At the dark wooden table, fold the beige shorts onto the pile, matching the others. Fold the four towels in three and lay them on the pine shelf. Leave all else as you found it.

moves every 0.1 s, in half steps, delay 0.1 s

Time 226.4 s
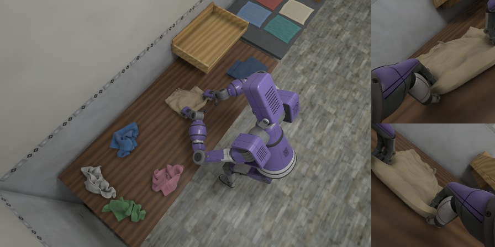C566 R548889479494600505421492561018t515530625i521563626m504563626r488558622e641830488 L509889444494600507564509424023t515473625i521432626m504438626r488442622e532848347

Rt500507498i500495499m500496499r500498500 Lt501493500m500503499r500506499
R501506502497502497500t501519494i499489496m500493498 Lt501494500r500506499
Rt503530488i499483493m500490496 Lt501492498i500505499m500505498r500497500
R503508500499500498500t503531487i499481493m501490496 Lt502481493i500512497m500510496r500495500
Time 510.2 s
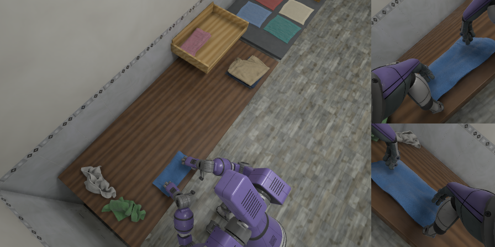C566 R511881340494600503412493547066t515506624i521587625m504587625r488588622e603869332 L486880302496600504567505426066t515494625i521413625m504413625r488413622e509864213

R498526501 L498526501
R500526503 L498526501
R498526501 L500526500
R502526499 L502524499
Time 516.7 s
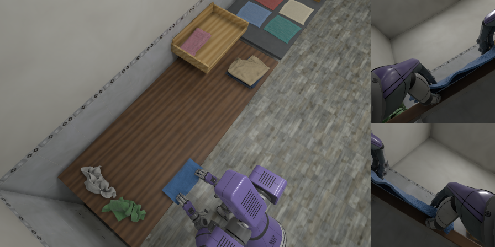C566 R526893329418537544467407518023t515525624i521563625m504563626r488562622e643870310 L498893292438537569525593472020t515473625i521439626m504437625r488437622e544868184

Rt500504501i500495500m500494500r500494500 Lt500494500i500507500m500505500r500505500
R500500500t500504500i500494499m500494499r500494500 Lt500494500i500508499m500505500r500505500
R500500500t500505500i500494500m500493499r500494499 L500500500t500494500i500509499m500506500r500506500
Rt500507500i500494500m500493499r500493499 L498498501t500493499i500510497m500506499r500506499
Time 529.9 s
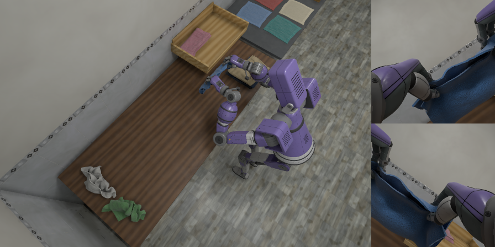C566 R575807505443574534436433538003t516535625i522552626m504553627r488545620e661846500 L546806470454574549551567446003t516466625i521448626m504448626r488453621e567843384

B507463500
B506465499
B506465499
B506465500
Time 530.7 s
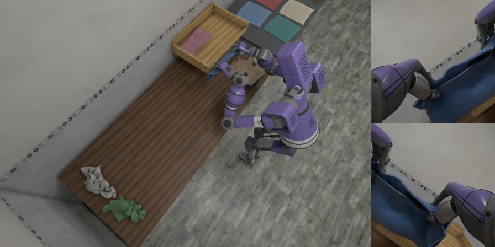C566 R589807531443574534436433538003t516535625i522552626m504553627r488545620e674846524 L560807496455574549551567446003t516466625i521448626m504448626r488453621e581843408

B506470500
B505471500
B505472500
B505473500
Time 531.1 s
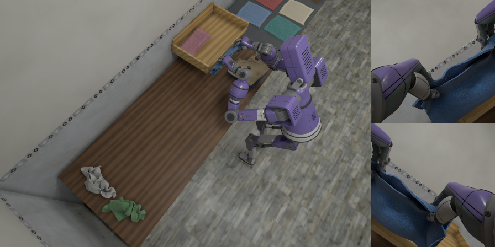C566 R596807543443574534436433538003t516535625i522552626m504553627r488545620e681846536 L567807508455574549550567446003t516466625i521448626m504448626r488453621e587843420

B505474500
B504475499
B504477499
B504478500
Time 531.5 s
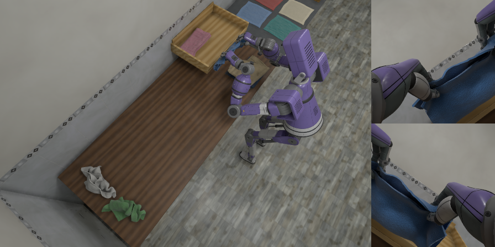C566 R602807555443574534436433538003t516535625i522552626m504553627r488545620e688846549 L573806519455574549550567446003t516466625i521448626m504448626r488453621e594843433

B504480500
B503481500
B503482500
B503484500
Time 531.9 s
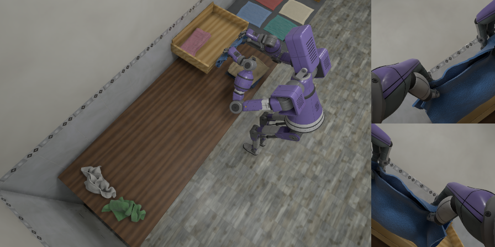C566 R606807561443574534436433538003t516535625i522552626m504553627r488545620e691846555 L577807526455574549550567446003t516466625i521448626m504448626r488453621e597843439

B503485499
B503486499
B502488500
B502489500
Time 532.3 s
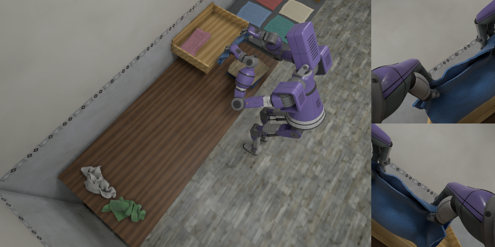C566 R609807568443574534436433538003t516535625i522552626m504553627r488545620e695846562 L581807533455574549550567445003t516466625i521448626m504448626r488453621e601843446

B502491500
B501492500
B501494500
B501495500
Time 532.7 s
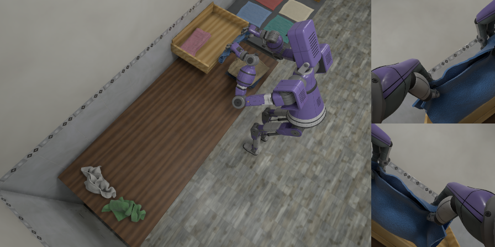C566 R611807571443574535436433538003t516535625i522552626m504553627r488545620e697846565 L582807535455574549550567445003t516466625i521448626m504448626r488453621e603843449

hold
B500499500
hold
hold
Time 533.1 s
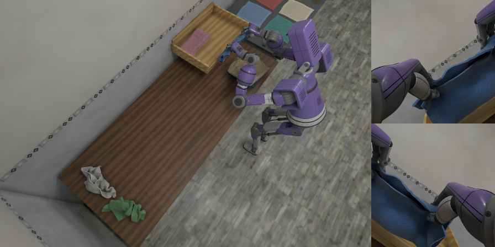C566 R612807572443574535436433538003t516535625i522552626m504553627r488545620e697846566 L583806536455574549550567445003t516466625i521448626m504448626r488453621e603843450

hold
hold
hold
hold
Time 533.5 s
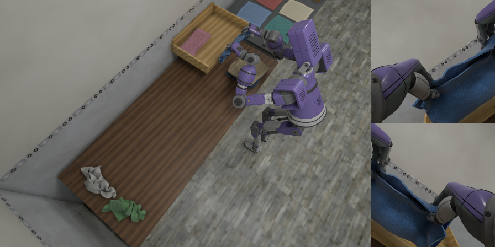C566 R612807572443574535436433538003t516535625i522552626m504553627r488545620e698846566 L583806536455574549550567445003t516466625i521448626m504448626r488453621e603843450

hold
hold
hold
R475500510500498500500 L478500508500498500500
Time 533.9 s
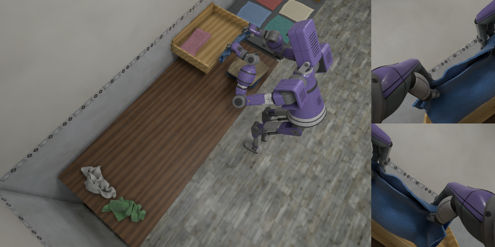C566 R612807572443574535436433538003t516535625i522552626m504553627r488545620e698846566 L583806536455574549550567445003t516466625i521448626m504448626r488453621e603843450

R450500521501496502500 L454500517501496502500
R441500522 L444500520501496502500
R442500524501496502500 L444502520501494502500
R442500524 L446500519501494502500
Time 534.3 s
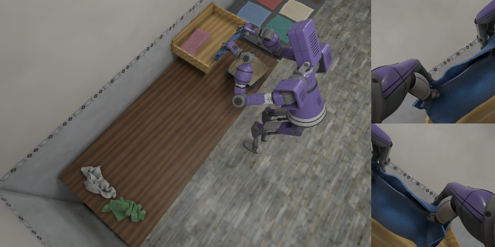C566 R600807576441574533435433536003t516535625i522552626m504553627r488545620e693843565 L571807540452574548552568448003t516466625i521448626m504448626r488453621e603841451

R444500523500496503500 L447500517501496502500
R444500523500496503500 L447500517501496502500
R442498524501496502500 L447500517501494502500
R442498524501496502500 L448500519501494502500
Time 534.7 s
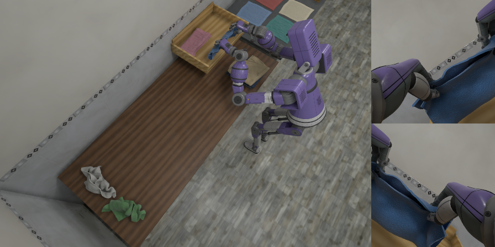C566 R587807581440573532435432534003t516535625i522552626m504553627r488545620e687839564 L560807544450573547553568450003t516466625i521448626m504448626r488453621e602839454

R442500524503496503500e476472499 L447500520501496502500
R442500521503496503500e483464511 L447500517501496502500
R447500520501496502500e483462511 L450500515501494502500
R469500515e488476504 L469500510501496502500
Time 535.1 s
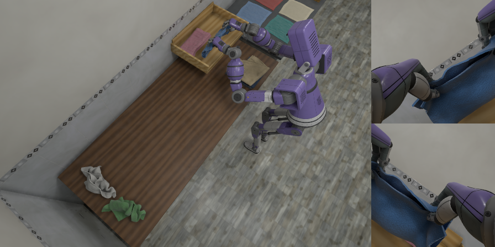C566 R576807586438572531435431532003t516535625i522552626m504553627r488545620e683834564 L549807548449573546554569452003t516466625i521448626m504448626r488453621e601836457

R489498506 L490498503
hold
hold
hold
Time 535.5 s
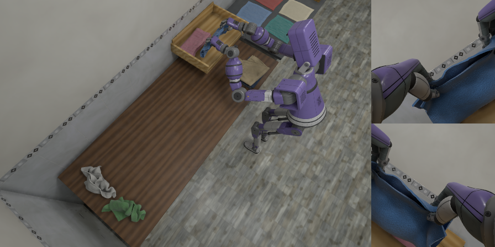C566 R573807587438572531435431531003t516535625i522552626m504553627r488545620e681831565 L547807549448572545554569453003t516466625i521448626m504448626r488453621e601835458

hold
hold
hold
hold
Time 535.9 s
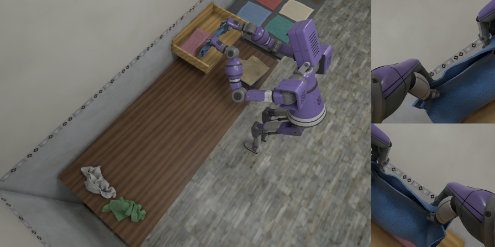C566 R573807587438572531435431531003t516535625i522552626m504553627r488545620e681831565 L547807549448572545554569453003t516466625i521448626m504448626r488453621e601835458

hold
hold
hold
hold
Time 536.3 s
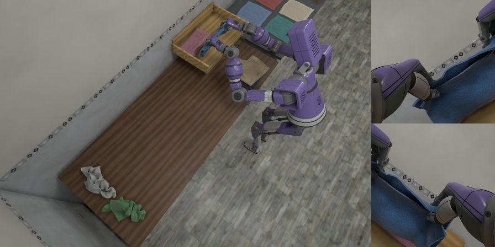C566 R573807587438572531435431531003t516535625i522552626m504553627r488545620e681831565 L547807549448572545554569453003t516466625i521448626m504448626r488453621e601835458

hold
hold
hold
hold
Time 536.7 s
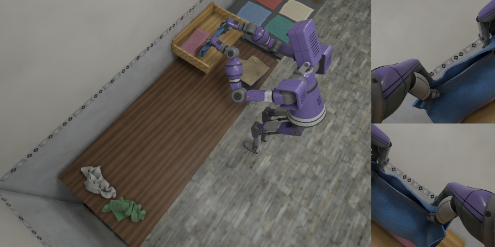C566 R573807587438572531435431531003t516535625i522552626m504553627r488545620e681831565 L547807549448572545554569453003t516466625i521448626m504448626r488453621e601835458

hold
hold
hold
R489508509 L489510509
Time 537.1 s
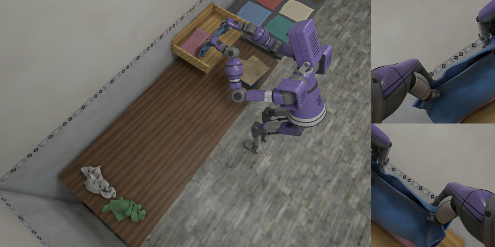C566 R573807587438572531435431531003t516535625i522552626m504553627r488545620e681831565 L547807549448572545554569453003t516466625i521448626m504448626r488453621e601835458

R478518518e498490504 L478520518
R474524522500500503500e499484508 L472522520501500502500
R474522522e495486504 L471522521
R474522522 L474522522
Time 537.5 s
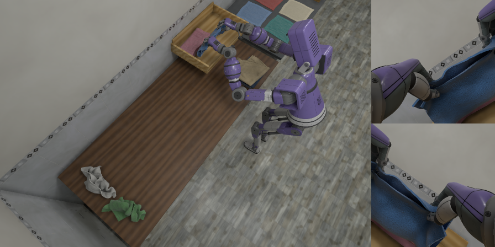C566 R568811591437571531436430532003t516535625i522553626m504553627r488545620e681829565 L542811553447572546554570453003t516466625i521448626m504448626r488453621e601835460

R472524520 L475522520
R474520519 L474520519501500502500
R475522520 L472522520
R474522522501500502500 L474524522
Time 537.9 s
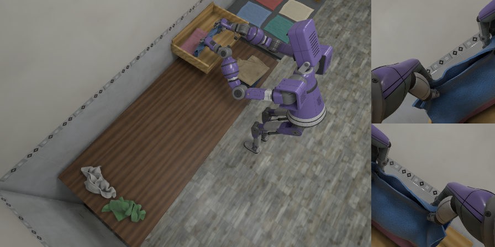C566 R561816596437571530436430531003t516535625i522552626m504553627r488545620e677826563 L535816558447571546554570453003t516466625i521448626m504448626r488453621e602834464

R475522520 L475524520
R485522513 L483522511
R494520505 L493518504
R497520503500500497500 L498520501
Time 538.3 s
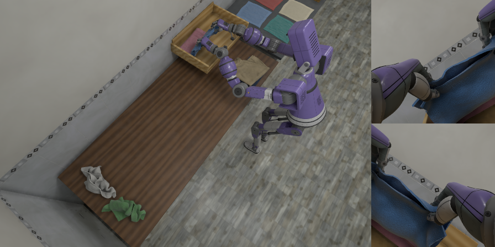C566 R558821599436571531436429531003t516535625i522552626m504553627r488545620e674825561 L532821561447571546554570453003t516466625i521448626m504448626r488453621e603833466

R497520503 L498520501499500498500
R497520503 L497522503
R498522501499500498500 L498520501
R506520495497500497500 L506520495497500497500
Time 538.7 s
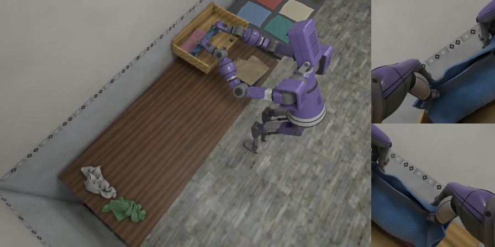C566 R557825599437572531435430531003t516535625i522552626m504553627r488545620e674826561 L531825561448572546554570453003t516466625i521448626m504448626r488453621e604834466

R514518489498500494500 L512518490496500495500
R518516488498500494500 L515516487495500494500e496508483
R517518486496500493500 L517518486495500494500
R517518486496500493500 L516518485495500494500
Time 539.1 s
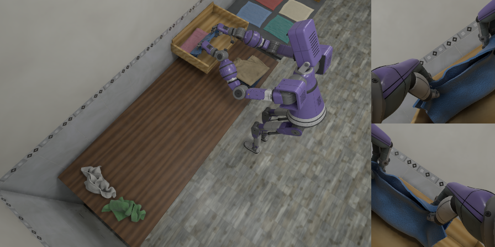C566 R561830596441575529432434533003t516535625i522552626m504553627r488545620e677830561 L535830559451575543557566451003t516466625i521448626m504448626r488453621e604837463

R518518488496500493500 L517518486495500494500
R518518488496500493500 L517518486495500494500
R515518487496500493500t503534484 L517518486495500494500
R515518487496500493500 L515518487495498497500
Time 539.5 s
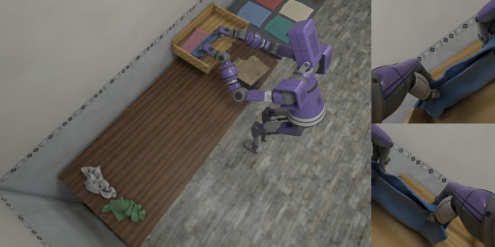C566 R564834593445579527429439535003t516535625i522552626m504553627r488545620e679833562 L538834555454579541560561448003t516466625i521448626m504448626r488453621e604840460

R517518486496500493500 L517518486495500497500
R520516486496500493500 L517516486495500494500
R519514485496500493500 L517514483494500492500
R519512485496500493500 L519512485494500492500
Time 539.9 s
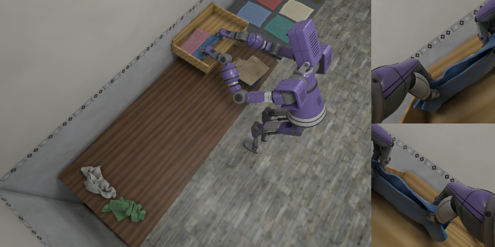C566 R569838590449582525426443536003t516535625i522552626m504552627r488545620e682836562 L542838552457582537562557446003t516466625i521448626m504448626r488453621e605842457

R519514485496500493500 L519512485495500494500
R520512486496500493500 L519512485495500494500
R520512486496500493500 L519514485495500494500
R520512486496500493500 L519514485495500494500
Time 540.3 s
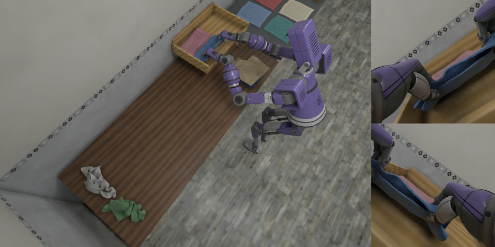C566 R573841587454586523423448538003t516535625i522552626m504552627r488545620e685839563 L547841549461586534565552444003t516466625i521448626m504448626r488453621e605844455

R519514485495500491500 L519512485492500494500
R517512486495500491500 L519512485492500494500
R518512488496500493500 L517512486495500494500
R512508493 L511508491
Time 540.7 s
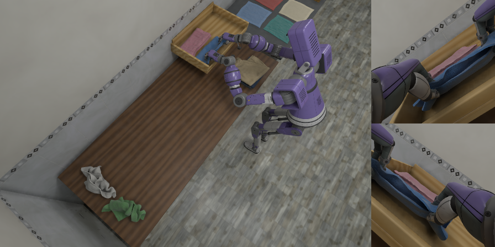C566 R577844583459589520420454539003t516535625i522552626m504552627r488545620e687840563 L551844545465589530567546442003t516466625i521448626m504448626r488453621e606846452

hold
hold
hold
hold
R495500504499498498500 L495500504499500498500
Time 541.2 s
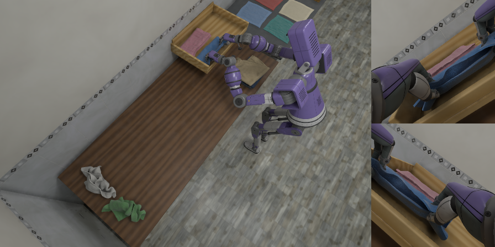C566 R578844583459589520420454539002t516535625i522552626m504552627r488545620e687841563 L552844545466589530567546442003t516466625i521448626m504448626r488453621e606846452

R492502506497498497500 L491502508497500497500
R491502508498500494500 L489502509496500495500
R491502508 L491502508
R494500505 L495500504499500498500
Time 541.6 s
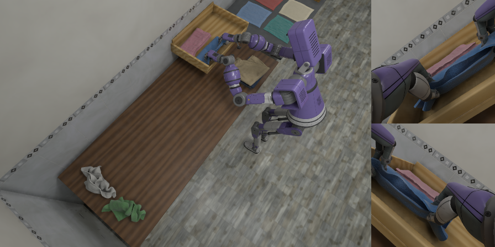C566 R576844584461590519419457539002t516535625i522552626m504552627r488545620e685838563 L550844547468590528568543441003t516466625i521448626m504448626r488454621e605844455

R498500501499500498500
L499500498
hold
hold
hold
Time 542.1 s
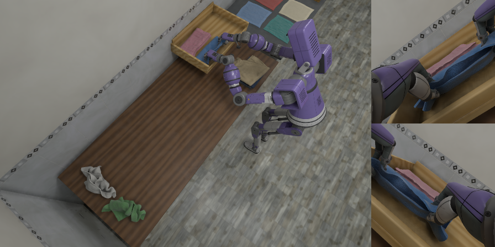C566 R576844585462591518418458540002t516535625i522552626m504552627r488545620e684838563 L549845547468590528568543441003t516466625i521448626m504448626r488454621e605844455

L500500500
hold
Rt502530487i497482492m500490494r500503501 Lt503468486i498518492m500507495r500499500
Rt500513495i498498498m500503498r499508501 Lt501486494i499502498m500495498r499489501
Rt499493499i499514500m500513499r499525502 Lt500508499i500483501m500486500r499477502
Rt499484499i499521499m501517499r499527501 Lt499516500i500484499m500483500r499475502
Rt499481500i499519498m501514499 Lt500518500i500480499m500485500r501484500
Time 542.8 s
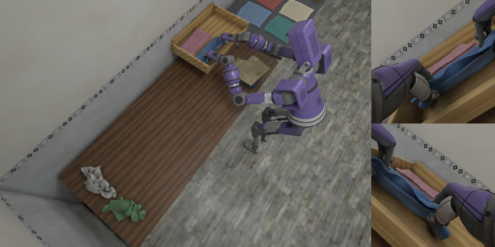C566 R576845585462591518418458540012t516533624i521560626m504560626r487561622e684838563 L549845547468590528568543441013t516467624i521440627m504439625r487438622e605844455

Rt499488500i500512499m500512500 Lt500511500i500488499m500489500r501492499
Rt500496500i500503500m500506500 Lt500503500i500494500m500495500
Rt500501500
Lt500499500i500501500r500499500
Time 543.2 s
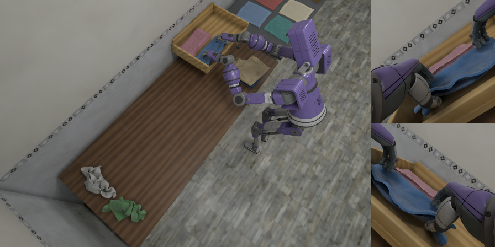C566 R576845585462591518418458540041t515518624i521575625m504574625r487575621e684838563 L549845547468591528568543441041t515482625i521425626m504426625r488426622e605844455

hold
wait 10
R505496496 L505494496
R511490491 L511490491
R515488490 L514488489
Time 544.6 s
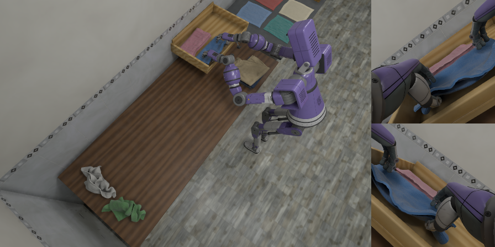C566 R576844584462591518418458540040t515519624i521574625m504574625r487575621e684838563 L550844546468590528568543441040t515481624i521426626m504426625r488425622e605844455

R515488490 L514488489
R512488490 L512488490
R512486490 L512488490e495496491
R512486490 L512488490e494496489
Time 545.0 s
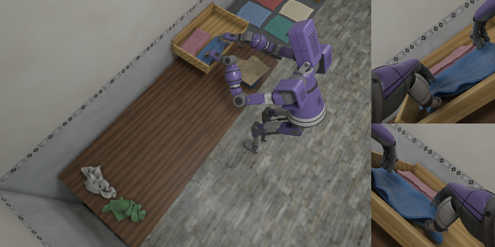C566 R579841582462591518418458540040t515519624i521574625m504574625r487575621e686839564 L553841544468590528568543441040t515481624i521426626m504426625r488425622e605845453

R514486489 L514486489
R517480486499500498500 L518480488497500500500
R520472484497500497500 L521472485496500498500
R523470481499500496500 L523470481496500495500
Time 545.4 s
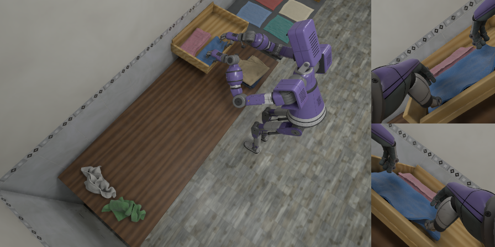C566 R583837579463591518418459540040t515519624i521574625m504574625r487575621e687839565 L557837541468591527568542440040t515481624i521426626m504426625r488425622e604844451

R524470483499500496500 L523470481496500495500
R522470482499500496500 L522470482497500497500
R526470484498500494500 L523470481496502495500
R544472497498494494500 L519472469496508495500
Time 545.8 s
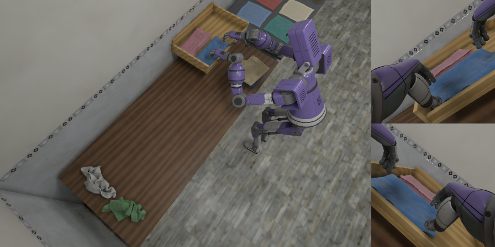C566 R588830575466592517417462540040t515519624i521574625m504574625r487575621e688837566 L562831537471592525570538439040t515481624i521426626m504426625r488425622e603842451

R561476512498490494500 L513476459495516497500
R570478520498488494500 L513478453495520497500
R570478520498488494500 L512476451496520495500
R570478520496488493500 L512476451495520494500
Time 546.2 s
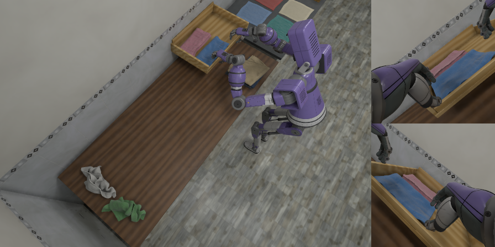C566 R604824578468594513412466534040t515519624i521574625m504574625r487575621e697836573 L566825526477594525562534429040t515481624i521426626m504426625r488425622e599839443

R570478520496488493500 L512478451493520495500
R570478520496488493500 L510478453495520497500
R572478521496488493500 L510478453495520497500
R570476520498490494500 L512476451493520495500
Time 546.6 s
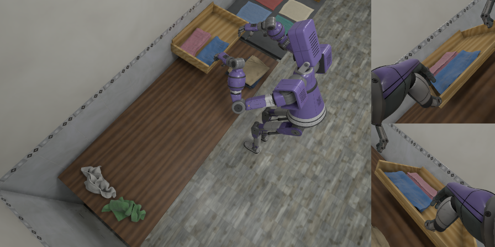C566 R620820582472596508408471526040t515519624i521574625m504574625r487575621e708833579 L569820515484596524551529419040t515481624i521426626m504426625r488425622e597836435

R564478518498490494500 L512478454495518494500
R540488511 L507486474497512497500
hold
hold
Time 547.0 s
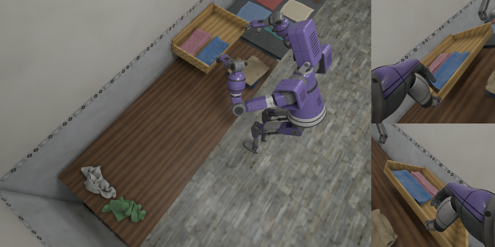C566 R629817584474596506406474522040t515519624i521574625m504574625r487575621e714831581 L571816509488596523543526414040t515481624i521426626m504426625r488425622e596833431

hold
L500500500
hold
R500500500
R500500500500498500500 B500501500
B500503500
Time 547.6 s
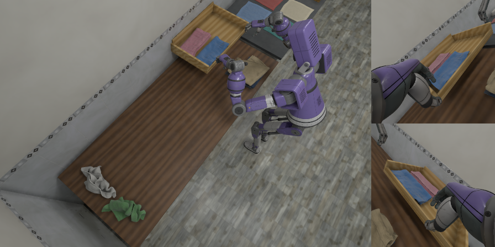C566 R629817584474597506406474522040t515519624i521574625m504574625r487575621e714831581 L571817509488597523543526414040t515481624i521426626m504426625r488425622e596833431

B500505501
B500506501
B501507501
B501508501
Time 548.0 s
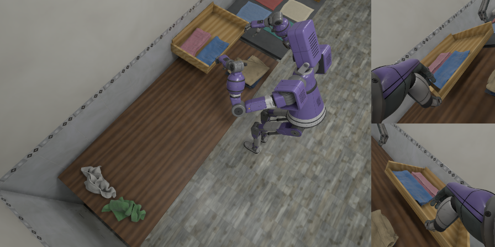C566 R627817582474597506406474521040t515519624i521574625m504574625r487575621e712831579 L569817507488597523544526414040t515481624i521426626m504426625r488425622e595833429

B500509502
B500511502
B501513502
B501514502
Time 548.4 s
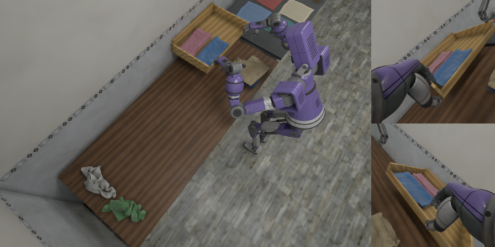C566 R624817579474597505406474521040t515519624i521574625m504574625r487575621e709831576 L567817504488597523544526414040t515481624i521426626m504426625r488425622e593833426

B501515502
B501517502
B501518503
B501518503
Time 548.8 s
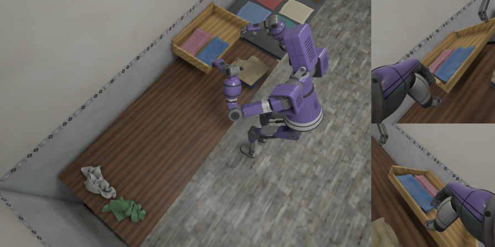C566 R619817574474597505406474520040t515519624i521574625m504574625r487575621e704831571 L562816498488597523545526414040t515481624i521426626m504426625r488425622e588833420

B501520503
B501521503
B501523503
B501524503
